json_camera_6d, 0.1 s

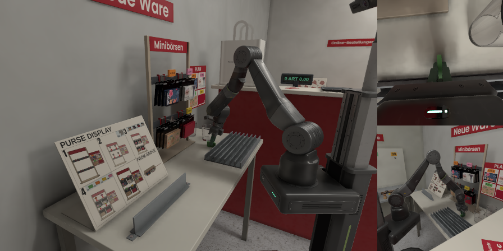R 147 112 1380, -23 89 39, 48 -25 84, 9. Base. Camera 524, 1 -96 -29
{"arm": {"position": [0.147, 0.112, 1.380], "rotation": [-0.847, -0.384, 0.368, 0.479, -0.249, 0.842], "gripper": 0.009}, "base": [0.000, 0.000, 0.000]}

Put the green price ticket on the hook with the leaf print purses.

{"arm": {"position": [0.139, 0.107, 1.371], "rotation": [-0.815, -0.399, 0.421, 0.535, -0.238, 0.811], "gripper": 0.000}, "base": [0.000, 0.000, 0.000]}
